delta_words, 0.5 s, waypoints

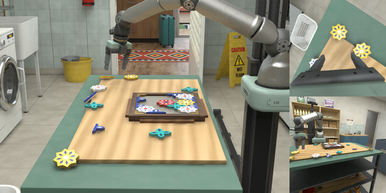R -138 442 1799, -20 98 4, 79 14 59, 86. Camera 529, 0 31 95, 100 1 0

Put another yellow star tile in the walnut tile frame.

R left 45 down 20 away 77 cw 2 tipleft 4
